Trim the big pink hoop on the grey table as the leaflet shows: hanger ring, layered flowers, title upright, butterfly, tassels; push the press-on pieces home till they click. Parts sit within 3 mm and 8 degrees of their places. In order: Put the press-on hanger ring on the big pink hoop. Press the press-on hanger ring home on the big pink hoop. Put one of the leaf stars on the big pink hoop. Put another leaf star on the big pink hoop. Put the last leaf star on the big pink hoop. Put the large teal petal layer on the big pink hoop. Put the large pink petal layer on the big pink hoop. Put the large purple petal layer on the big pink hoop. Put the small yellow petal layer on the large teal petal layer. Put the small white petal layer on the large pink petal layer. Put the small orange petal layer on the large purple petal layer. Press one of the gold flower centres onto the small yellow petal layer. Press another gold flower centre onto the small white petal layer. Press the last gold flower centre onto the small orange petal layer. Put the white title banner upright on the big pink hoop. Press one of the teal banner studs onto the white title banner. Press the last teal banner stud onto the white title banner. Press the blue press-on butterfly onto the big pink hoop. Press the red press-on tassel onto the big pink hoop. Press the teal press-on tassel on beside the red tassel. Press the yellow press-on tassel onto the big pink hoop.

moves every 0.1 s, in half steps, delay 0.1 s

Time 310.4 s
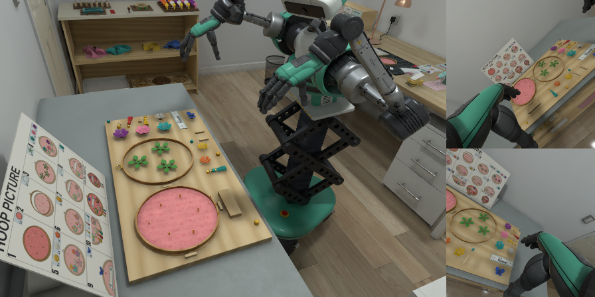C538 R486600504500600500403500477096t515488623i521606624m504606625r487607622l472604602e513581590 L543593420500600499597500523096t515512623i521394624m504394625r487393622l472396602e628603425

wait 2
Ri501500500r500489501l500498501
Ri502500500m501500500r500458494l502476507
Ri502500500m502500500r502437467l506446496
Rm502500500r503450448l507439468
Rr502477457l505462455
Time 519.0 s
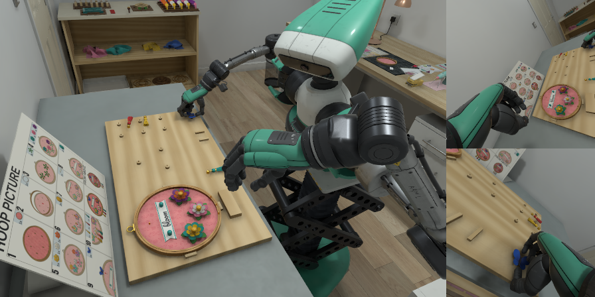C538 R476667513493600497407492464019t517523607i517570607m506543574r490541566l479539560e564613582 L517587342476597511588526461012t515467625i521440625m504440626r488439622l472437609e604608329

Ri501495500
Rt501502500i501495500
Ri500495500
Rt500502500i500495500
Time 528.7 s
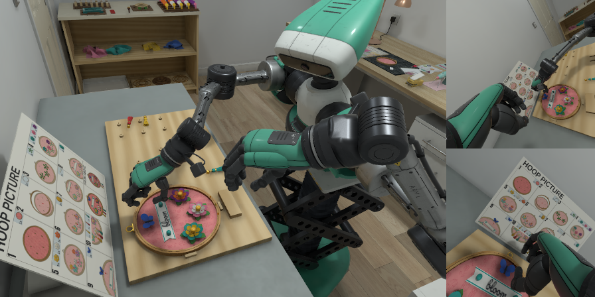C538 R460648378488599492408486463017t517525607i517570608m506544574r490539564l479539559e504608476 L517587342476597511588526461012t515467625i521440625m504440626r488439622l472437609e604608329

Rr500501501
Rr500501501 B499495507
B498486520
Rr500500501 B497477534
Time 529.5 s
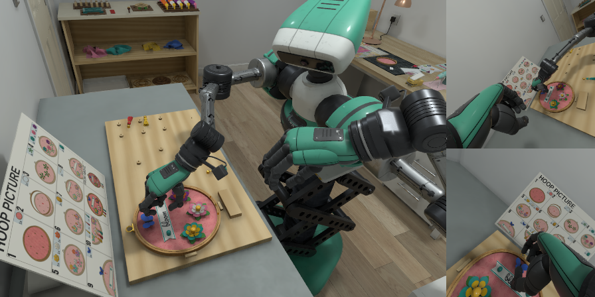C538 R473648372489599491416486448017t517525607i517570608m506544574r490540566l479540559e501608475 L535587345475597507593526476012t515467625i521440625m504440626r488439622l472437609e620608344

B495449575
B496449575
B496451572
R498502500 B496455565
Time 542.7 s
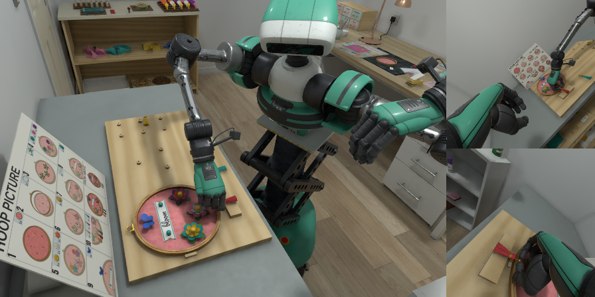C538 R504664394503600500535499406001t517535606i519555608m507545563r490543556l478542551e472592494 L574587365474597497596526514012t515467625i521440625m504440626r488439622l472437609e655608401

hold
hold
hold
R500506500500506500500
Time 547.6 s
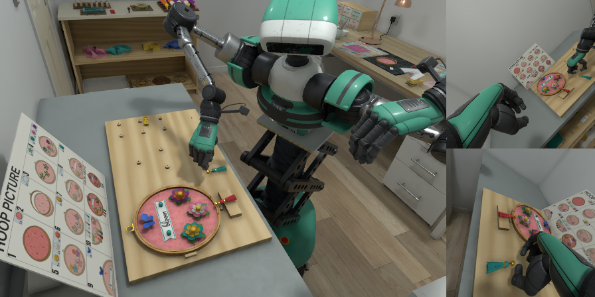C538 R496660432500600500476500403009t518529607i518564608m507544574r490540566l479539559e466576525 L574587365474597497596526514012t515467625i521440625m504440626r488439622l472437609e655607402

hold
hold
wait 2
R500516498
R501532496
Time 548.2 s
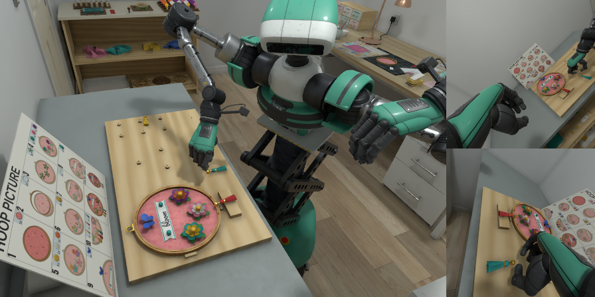C538 R496660432500600500476500403009t518529607i518564608m507544574r490540566l479539559e466576525 L574587365474597497596526514012t515467625i521440625m504440626r488439622l472437609e655607402

R499534498
R498526500
R500518500
R502510500
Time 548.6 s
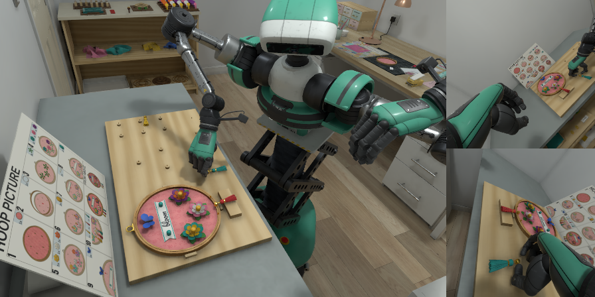C538 R496666431500600500476500403009t518529607i518564608m507544574r490540566l479539559e465580522 L573587365474597497596526514012t515467625i521440625m504440626r488439622l472437609e655607402

R502504500
hold
R500500500
hold
hold
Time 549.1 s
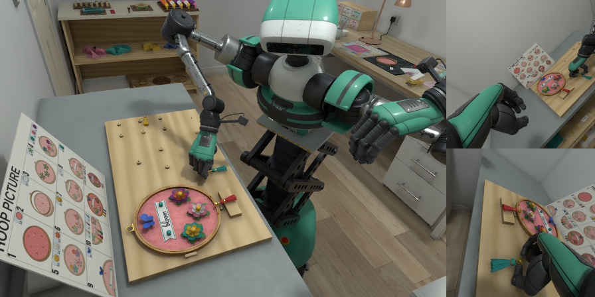C538 R496668431500600500476500403009t518529607i518564608m507544574r490540566l479539559e464581522 L574587365474597497596526514012t515467625i521440625m504440626r488439622l472437609e655607402

Rt500505500i501495500
hold
Ri501495500
Rt500502500i500495500
Ri500495500
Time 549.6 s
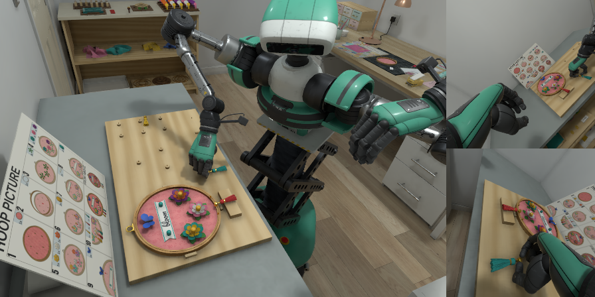C538 R496668431500600500476500403003t518534607i519559608m507544574r490540566l479539559e464581522 L574587365474597497596526514012t515467625i521440625m504440626r488439622l472437609e655607402

Rt500502500i500495500
Rt500500498i500498498
Rt500502497i500497497m500500498r500500498l500500498
Ri501498497m500500497r500500497
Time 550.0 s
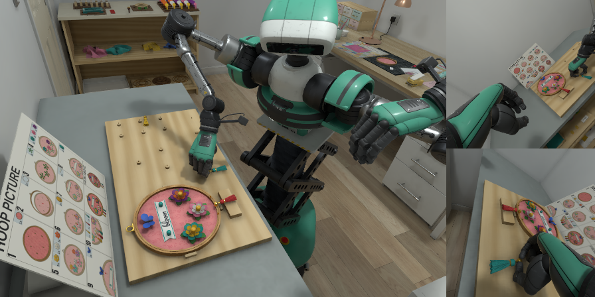C538 R496668431500600500476500403000t518534607i518556609m507544574r490540566l479539559e464581522 L574587365474597497596526514012t515467625i521440625m504440626r488439622l472437609e655607402

Rt501505498i501496498m500500497l500500497
Ri501495498m500500497r500500497
Rt500505498i501494498m500500497r500500497l501501498
Rm500500497l501501498
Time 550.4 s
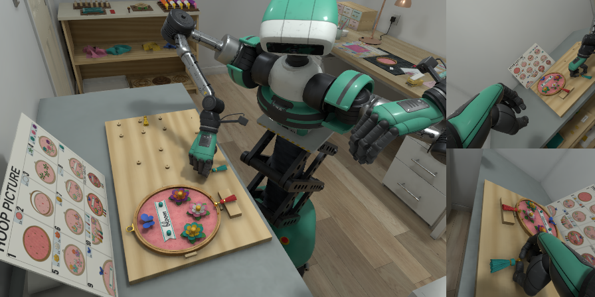C538 R496668431500600500476500403000t518535606i519556608m507544570r490540563l479539557e464581522 L574587365474597497596526514012t515467625i521440625m504440626r488439622l472437609e655607402

R500488500t500507497i501493497m500500497r500500497l501501498e505488503
R500468500e510478511
R503452480i501492496m500500497r500501497l500500498e515474498
R507448448500500502500e521476468
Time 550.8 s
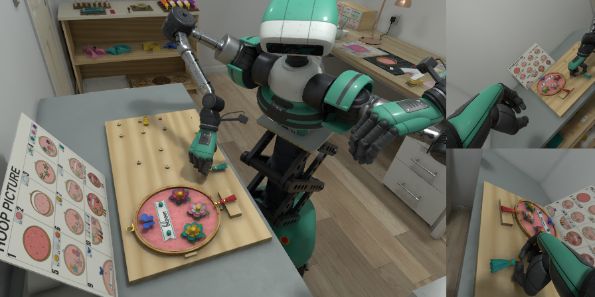C538 R496665431500600500476500403000t518535606i519555608m507544567r490540559l479541554e465579523 L573587365474597497596526514012t515467625i521440625m504440626r488439622l472437609e654608401

R509460418t501508497m500500497l500500498e527484437
R511480400501502502500e533496413
R511496400m500501498r500501499l500501499e531510413
R510504412500502502500e531516421
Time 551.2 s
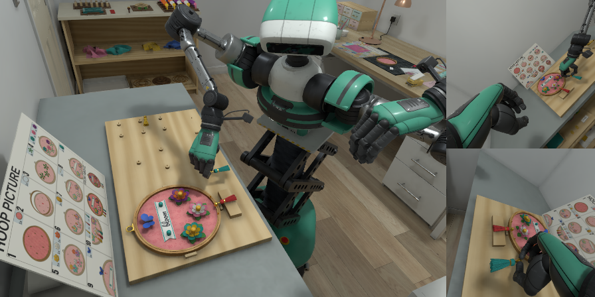C538 R498657416499600501475500403000t518535607i519555609m507544563r490541557l479541552e471575511 L574587365474597497596526514012t515467625i521440625m504440626r488439622l472437609e655608401

R506510436
R503518466r499501499l500501499
R499518489
R498510500
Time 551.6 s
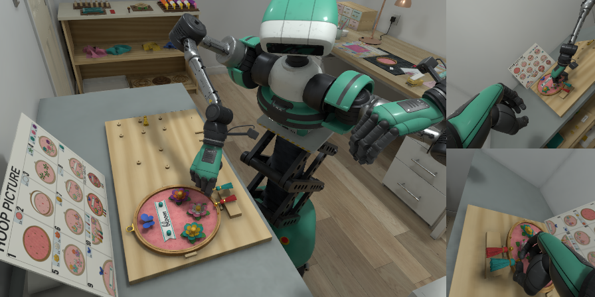C538 R500659402498600501475501403000t518535607i519555609m507545562r490542557l478542551e475579498 L574587365474597497596526514012t515467625i521440625m504440626r488439622l472437609e654608401

hold
hold
hold
hold
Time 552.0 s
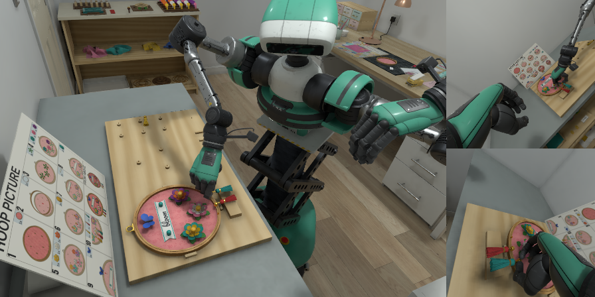C538 R499661402498600500475500403000t518535607i519555609m507545562r490542556l478542551e475579498 L574587365474597497596526514012t515467625i521440625m504440626r488439622l472437609e655608401

R500504500500496500500
R499510498500492502500
R499514498
R500514500500498500500
hold
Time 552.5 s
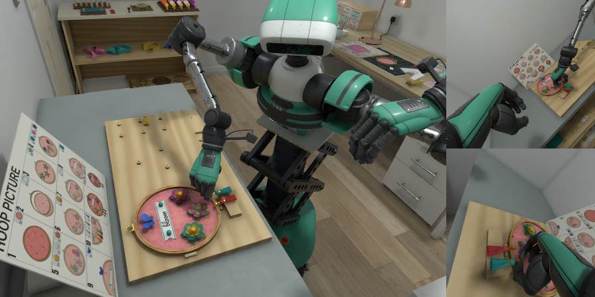C538 R499663401497600500478500402000t518535607i519555609m507545562r490542556l478542551e475581498 L574587365474597497596526514012t515467625i521440625m504440626r488439622l472437609e655608401

hold
hold
hold
R500500500
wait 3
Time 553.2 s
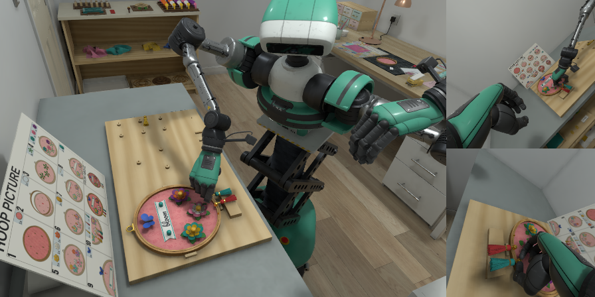C538 R499664401497600500478500402000t518535607i519555609m507545562r490542556l478542551e475581497 L574587365474597497596526514012t515467625i521440625m504440626r488439622l472437609e655608401

R500504500i502491494r500501500
R500508500t500508496
hold
Rt500508496
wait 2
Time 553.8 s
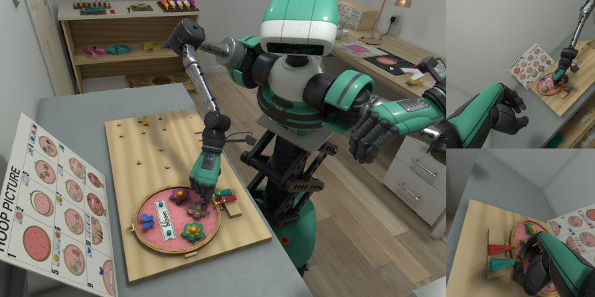C538 R499664401497600500478499402000t518534607i519555608m507545562r490543556l478542551e475582497 L574587365474597497596526514012t515467625i521440625m504440626r488439622l472437609e655608401

hold
R501512502
R501518502
R501522502
R500524502
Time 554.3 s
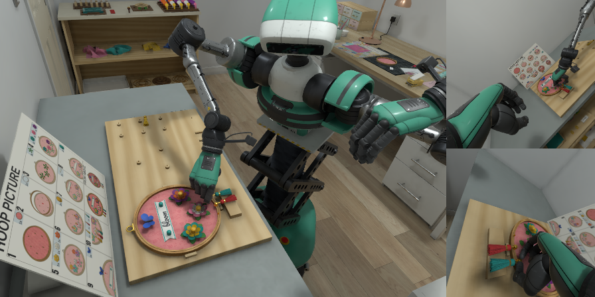C538 R499664401497600500478499402001t518534606i519555607m507545562r490543556l478542551e474582497 L574587366474597497596526514012t515467625i521440625m504440626r488439622l472437609e655608401

hold
hold
R500510500
R501500502e504492501
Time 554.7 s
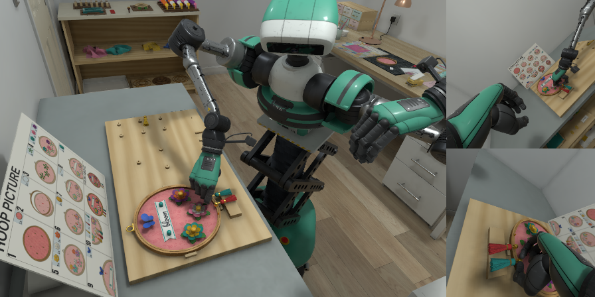C538 R499665401497600499478499402001t518534606i519556607m507545562r490543556l478542551e474582497 L574587366474597497596526514012t515467625i521440625m504440626r488439622l472437609e655608401

R501494502
R502490500
hold
hold
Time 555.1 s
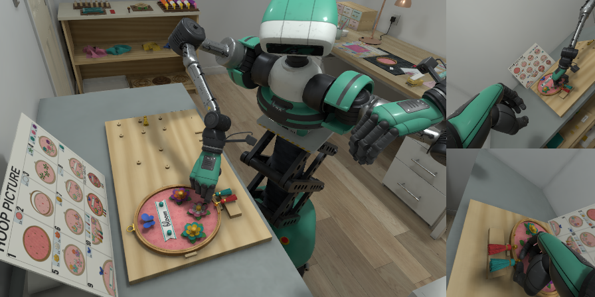C538 R499664401497600500478500402000t517534606i519555608m507545562r490543556l478542551e475581497 L574587365474597497596526514012t515467625i521440625m504440626r488439622l472437609e654608401

hold
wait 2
R500504502t501504498i501496498
R500508502t500500499i500499500
Rt500499500i500501500
